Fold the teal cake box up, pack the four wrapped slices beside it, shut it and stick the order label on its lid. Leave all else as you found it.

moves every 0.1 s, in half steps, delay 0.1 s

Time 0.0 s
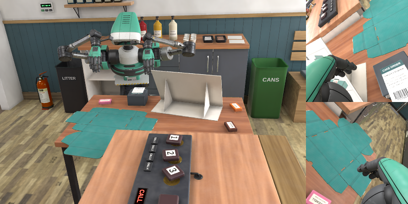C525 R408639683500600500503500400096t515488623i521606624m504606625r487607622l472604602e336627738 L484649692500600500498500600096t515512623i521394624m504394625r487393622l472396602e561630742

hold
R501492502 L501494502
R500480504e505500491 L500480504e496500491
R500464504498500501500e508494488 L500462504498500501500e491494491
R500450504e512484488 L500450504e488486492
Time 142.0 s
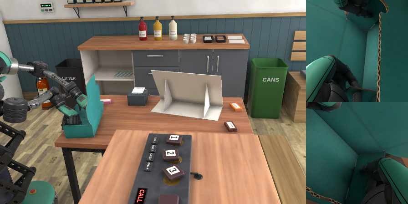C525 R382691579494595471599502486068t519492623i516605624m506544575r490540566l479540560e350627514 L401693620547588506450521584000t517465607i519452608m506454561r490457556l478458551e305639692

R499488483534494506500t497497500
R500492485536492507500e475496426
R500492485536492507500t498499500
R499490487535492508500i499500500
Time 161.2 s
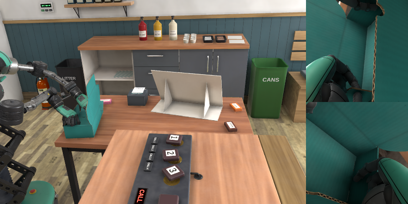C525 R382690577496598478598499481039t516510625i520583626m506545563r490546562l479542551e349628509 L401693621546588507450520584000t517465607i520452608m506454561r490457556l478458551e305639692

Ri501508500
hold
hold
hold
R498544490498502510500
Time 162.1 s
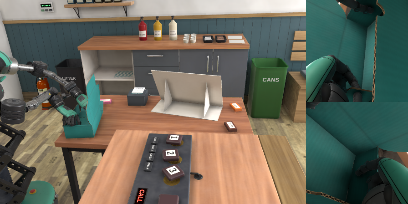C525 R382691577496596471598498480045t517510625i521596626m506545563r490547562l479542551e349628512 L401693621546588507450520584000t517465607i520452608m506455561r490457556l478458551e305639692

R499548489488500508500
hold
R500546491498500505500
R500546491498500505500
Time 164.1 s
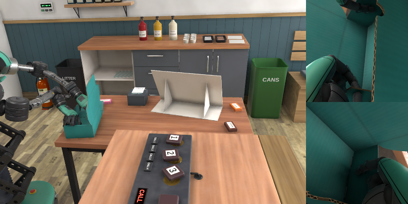C525 R381691576491592462597499474045t516512625i523598626m506545563r490547562l479542551e350628518 L401693620547588506450520584000t517465607i520452608m506454561r490457556l478458551e305639692

R499538489501508506500e499510503 L503506497
R499542489501506506500 L505504496
R498544490501506506500i497499500
R497546488503506507500i496499499
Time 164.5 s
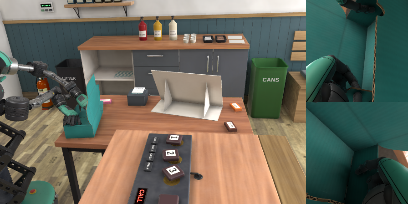C525 R382691577491592463596499473045t515512625i523598626m506545563r490548562l479542551e350628518 L401693621546588506450520584000t517465607i520452608m506454561r490457556l478458551e305639692

Ri494498499
R497548488i493498499
Ri493498500
hold
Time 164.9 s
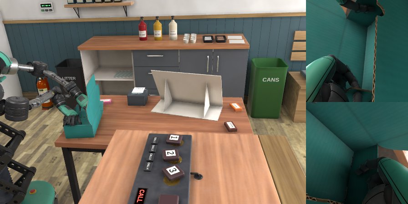C525 R382691577491593464596499473045t515512625i522597625m506545563r490548562l479542551e350628518 L401693621547588506450520584000t517465607i520452608m506454561r490457556l478458551e305639692

hold
R496546491504504509500
R496546491507502510500
R496546491507500510500
R494546492507500510500
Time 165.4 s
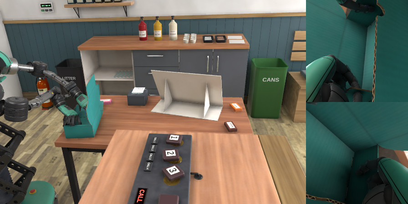C525 R382691577492594466597499475044t515512625i521597625m506545563r490548562l479542551e350628517 L401693621546588506450520584000t517465607i520452608m506454561r490457556l478458551e305639692

R494546492508500512500
R494544492508500512500
R494544492509498511500i502500500
R494544492510498513500i504501501
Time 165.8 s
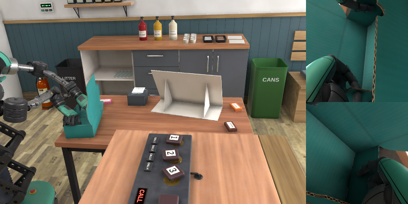C525 R381691577492594468597501477043t516512625i519597625m506545563r490548562l479542551e350628515 L401693621546588506450520584000t517465607i520452608m506454561r490457556l478458551e305639692

Ri506500501 L503504497
Ri503500500
Ri499499500
hold
Ri498495500
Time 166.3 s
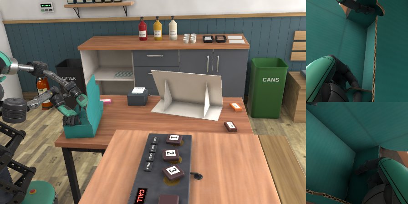C525 R381691577492595469598501478043t517513625i524597626m506545563r490547562l479542551e350628513 L401693621546588506450520584000t517465607i520452608m506454561r490457556l478458551e305639692

Ri499485501
Ri500484501
Ri500485500
Ri500488499
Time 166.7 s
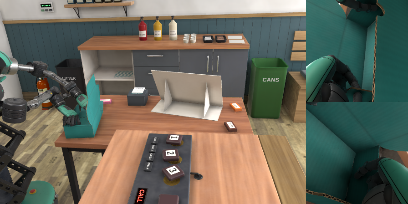C525 R381691577492595469598501478037t517513625i521585627m506545563r490547562l479542551e350628514 L401693621546588506450520584000t517465607i520452608m506454561r490457556l478458551e305639692

hold
hold
hold
hold
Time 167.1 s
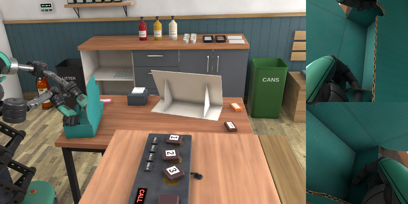C525 R381691577492595469598501478031t517513625i521573626m506545563r490547562l479542551e350628514 L401693621546588506450520584000t517465607i520452608m506454561r490457556l478458551e305639692

hold
R497546493497504508500
R497546493487508506500
R497546495484510503500
R496544495486508502500
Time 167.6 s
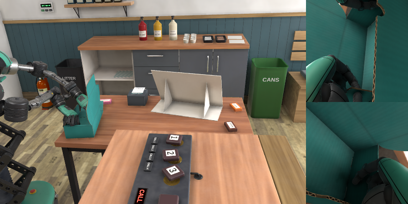C525 R381691576492592463597498475032t517512625i521573626m506545563r490548562l479542551e350628517 L401693621546588506450520584000t517465607i520452608m506455561r490457556l478458551e305639692

R495544498494506505500
R494542501503504507500
R495542503510500507500
R495544503510500508500
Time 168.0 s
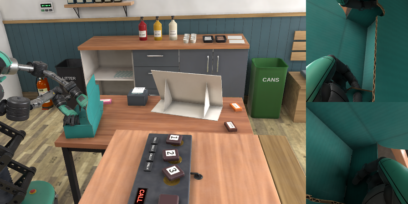C525 R381691577490592461596498471031t515513625i521573626m506545563r490548563l479542551e350629520 L401693621546588507450520584000t517465607i520452608m506455561r490457556l478458551e305639692

L503504497
hold
R496542500503500507500
hold
Rt503515499r500499499
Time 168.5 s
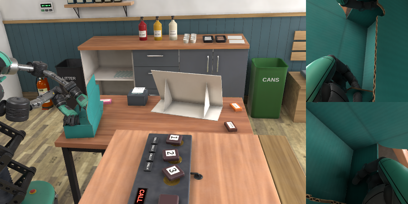C525 R381691577491592463596498471030t513514625i521573626m506545563r490548563l479542551e350629519 L401693621546588507450520584000t517465607i520452608m506455561r490457556l478458551e305639692

R496536500506498508500t501505500 L503510497
R497530499510494508500t500499500i500500501r499500500 L503516497
R499522498510494508500t500498500i500501501r500499500 L503524497
R502516499510494508500t500497500i500502501 L504530498
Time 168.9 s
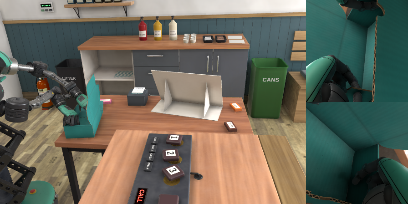C525 R381691577491593466596499474031t513513625i521573626m506545563r490548563l479542551e350629518 L401693620547588506450521584000t517465607i520452608m506454561r490457556l478458551e305639692

R504510500510492508500t500497501i500503501 L502536499
R506502499510490508500t500492501i500509502m500499502r500499500l500499501e497490475 L501542502
R512484497513482514500t501484500i497520500m500499506r499497501l500499504
R517466494515474519500t502481498i496524498m500498507r500496501l500498505
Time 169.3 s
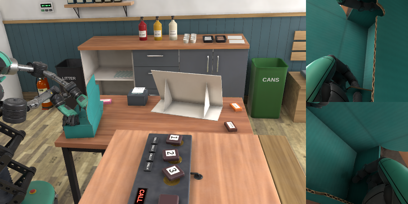C525 R381690577490595471598504480040t513507626i521580628m506544564r491547563l479541552e350628514 L401693620548588506450521584000t517465606i519452608m506454561r490457556l478458551e305640691

R519450489520472519500t502485497i496520496m500499507r500495503l500499505
R517444484523476516500t501491498i497512497m500500506r500496502l500500502
R513448481523484512500i498505498r500497501l500500502
R512454477523490507500l500500502
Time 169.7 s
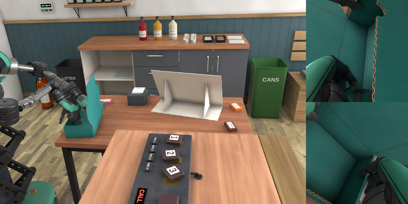C525 R384679575483597482598518500068t515489623i517602625m506543572r490542566l479540557e348623502 L401693620548588506450521584000t517465606i519452608m506454561r490457556l478458551e305640691

R518454457524490509500i499503499m500500501e467480427
R526450431525486511500
R535454413521484512500l500500501
R543462406517484512500
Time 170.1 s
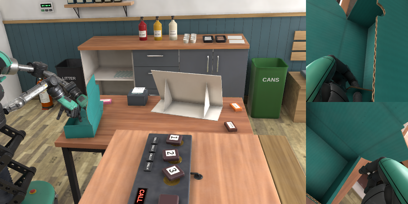C525 R387668565478597497597523513071t515488623i516605624m506543574r490541566l478540559e341619487 L401693620548588506450521584000t517465606i520452608m506454561r490457556l478458551e305640691

R554468411512484512500l500499501
R563472427509484511500
R572480460505484511500
R572486493502488508500e533490538
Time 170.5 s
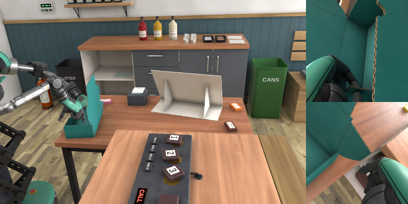C525 R398661547470595502592529526071t515488623i516605624m506543574r490541566l478539560e334617477 L401693620548588506450521584000t517465606i519452608m506454561r490457556l478458551e305640691

R551494529e535490543
R528498551498496501500
R501504546499496498500
R483504525500496496500
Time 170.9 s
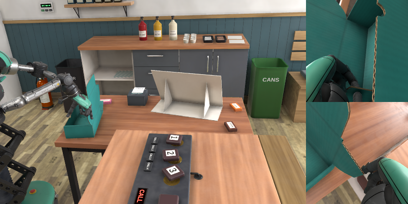C525 R406659554467594500590531531071t515488623i516605624m506543574r490541566l478539560e340616485 L401693620548588506450521584000t517465606i520452608m506454561r490457556l478458551e305640691

R468508508501492493500
R463508501502486490500
R460510505503482488500
R459512512505478487500
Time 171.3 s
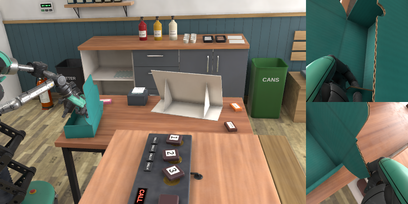C525 R398660555473596500589525538071t515488623i516605624m506543574r490541566l478539560e338617481 L401693620548588506450521584000t517465606i519452608m506454561r490457556l478458551e305640691

R464512523507476486500t500499500
R470510531507476486500
R482510537507478486500
R492510539507478486500
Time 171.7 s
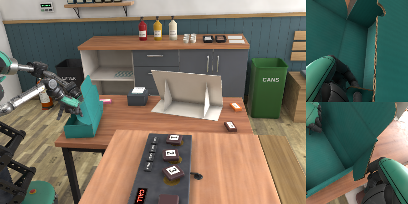C525 R391662559484599500584513553072t515487623i514605624m506543574r490541566l478539560e332619476 L401693620547588506450521584000t517465606i519452608m506454561r490457556l478458551e305640691

R505510544509476485500i502501500
R509512544511476486500e505506506
R496514530507478490500i503502499
R478518510499480494500i503503499
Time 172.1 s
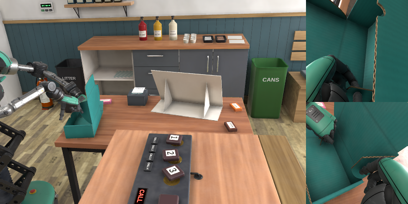C525 R390663567494600505575501566071t515487623i514604624m506543574r490541566l478539560e332621476 L401693620548588506450521584000t517465606i519452608m506454561r490457556l478458551e305640691

R463522495496480495500
R458522491495480498500i502505498
R475516494i501506498
R495508498498496501500i499504498
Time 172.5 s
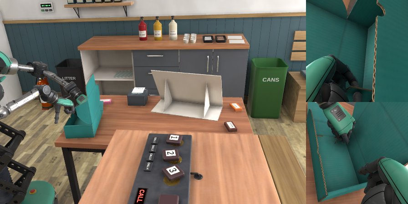C525 R381667566497600502565501576070t515488623i517603625m506543574r490541566l478539560e329621473 L401693620548588506450521584000t517465606i520452608m506454561r490457556l478458551e305640691

Ri498503499
hold
Ri499502499
hold
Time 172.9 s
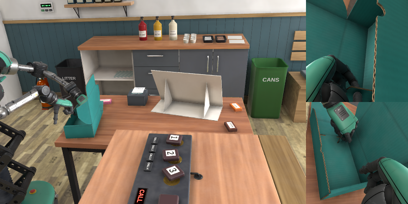C525 R381667566497600501565501576072t515488623i515605624m506543574r490541566l478539560e328621472 L401693620548588506450521584000t517465606i520452608m506454561r490457556l478458551e305640691

R505502502
R506502504
hold
hold
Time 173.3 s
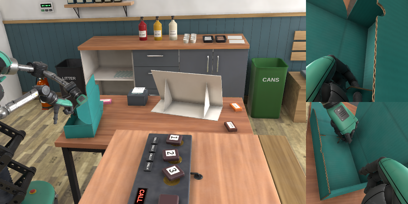C525 R381667566497600501565501576070t515488623i515602625m506543574r490541566l478539560e328621472 L401693620548588506450521584000t517465606i520452608m506454561r490457556l478458551e305640691

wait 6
R508510523500488500500t500508502i500496501
R513516542500474500500t500514502i500490501
R515522557499466498500t500516500i500489500
R517522561499464498500t500512497
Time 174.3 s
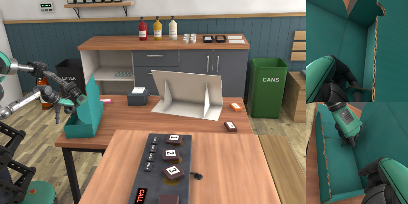C525 R382668571497600501558501582061t515494624i515597626m506543574r490541566l478539560e331623475 L401693620548588506450521584000t517465606i520452608m506454561r490457556l478458551e305640691

R515524561497464499500t500507494i500495494
R516526559497464499500t500509500i500491500m500500499r500500499l501500499
R515536557499466498500t500498501i500499498m500500501r500499500l501500500e532512551
R514548551499470498500t500501498i500499498
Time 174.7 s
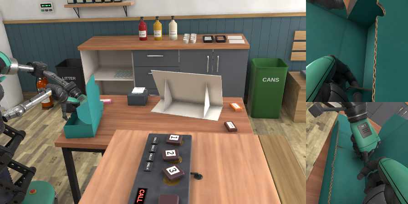C525 R384673583498600499534502594042t515508621i515586623m506543574r490541566l478539560e339626486 L401693620548588506450521584000t517465606i520452608m506454561r490457556l478458551e305640691

R511566533500480500500t501511495i501490498m500500499r500500499l500500499
R508582514502490499500t500499498i500501497m500501500r499500500l500501500
R507578497t500503499i500497499m500500499
R505566491t499493499i499507497m500500501r500500501l500500501
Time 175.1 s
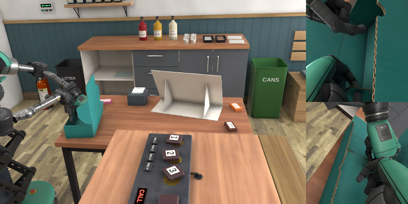C525 R385686591500600498519502598032t515514619i516580622m506543574r490540565l479539559e343632494 L401693620548588506450521584000t517465606i520452608m506454561r490457556l478458551e305640691

R507554490500500500500
R505546491i500504499
R505536496
R505532497
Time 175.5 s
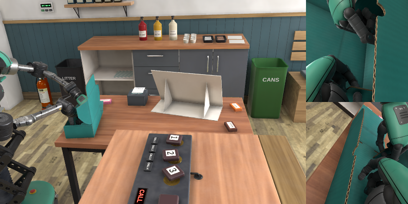C525 R385697589500600499518501598042t515508618i515586619m506543574r490540566l479539560e341636494 L401693620548588506450521584000t517465606i520452608m506454561r490457556l478458551e305640691

R504528500
R504536498
Rt501500501i499502501
R505536496
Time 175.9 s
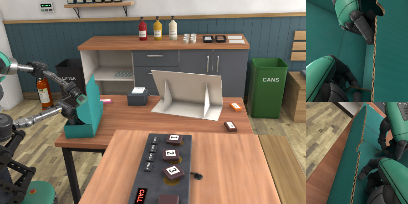C525 R385699589501600500518500598042t514507618i516585619m506543574r490540566l479539560e340638495 L401693620548588506450521584000t517465606i520452608m506454561r490457556l478458551e306640691

hold
hold
Ri499503502 L501534502t501492496i502510493m500501501
Ri498503502 L501522502t501500500i500501500m500500501
Ri498504502 L500496500t500501500i500499500
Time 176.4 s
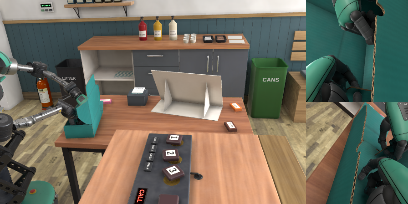C525 R385699589501600499518501598042t515507618i516585619m506543574r490540566l479539560e341638495 L401693620547588506450521584000t517465607i520452608m506454561r490457556l478458551e306640691

L497464499t501502500i500498501
R502538495i498505501 L497430499498500501500t501503500
Rt500502500i497506501 L495420504497496503500t500503499i499497500
L489442518495486509500t500508500i498487500m500501505r500502504l500501504
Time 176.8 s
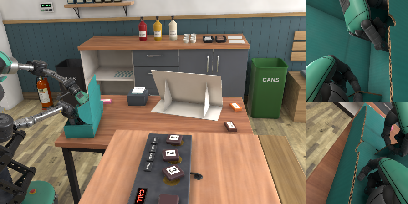C525 R385699589501600499517500598042t515506618i516584619m506543574r490540566l479539560e341638495 L400686620546589506450520584001t517468607i520450609m506454562r490457556l478458551e305637693

Ri497507501 L483470530493476514500t499511500i497482499m500502507l500501503e481478520
L480490538491472519500t498515502i498480499m500502508r500502507l501502506
Ri497507501 L479498540489470520500t497515508i498481500m500501507l500500503
L478502539490468522500t498515514i498482509m500501505r500500503l500500503
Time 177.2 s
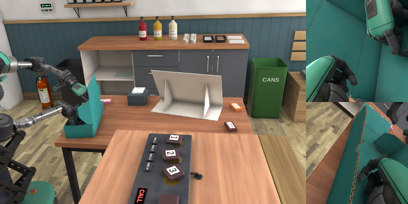C525 R385699589501600499517500598042t515507618i516585619m506543574r490540566l479539560e340638495 L395677625537593508436519575020t516479607i517433608m506456568r490459560l478460554e301632697

Ri497508501 L482500537492468521500t500516515i498482517m500500504r500500502l500500502
L484500538492468521500t503519510i499483515m500500502r500500502
L484500538491470519500t502518503i500485508r500500502
Ri497509501 L483500539489470520500t500512499i501489501r500500502l500500501
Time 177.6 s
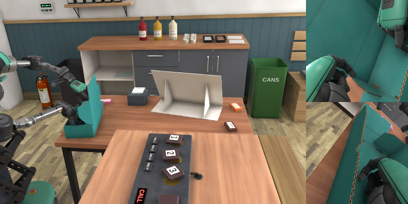C525 R385699589501600500517500598042t515507618i515585619m506543574r490540566l479539560e340638495 L388676633521597508418513556052t515500624i514409624m506456574r490459564l478460558e297630700

L484498538489468520500i501490498
L487498534492468521500t499503499r500501501
Rt501502501i496510501 L489500534491468519500l501501501
L492506526493466514500t500501500
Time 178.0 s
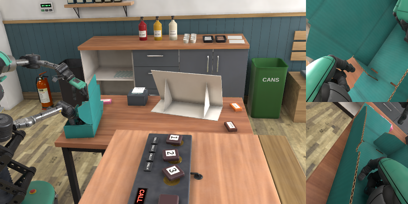C525 R385699589501600500517500598042t515507618i515585619m506543574r490540566l479539560e340638495 L383675641506600504406504535071t515511623i515395624m506456574r490459566l478460559e293628702

L494516516496464511500
L500526504499464507500
L504534498499466503500
Ri499505501 L505544496501476502500
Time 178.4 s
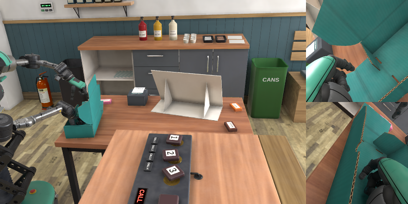C525 R385699589501600500518500598044t515507619i513589619m506543574r490540566l479539560e340637495 L380677644498600501400498510072t515513623i516394623m506456574r490460566l479461560e293629702

Rt500502500i500504501 L508548498501486502500
Ri500502501 L523548498e517514488
Ri501501501 L539542498
Ri501500501 L557526496
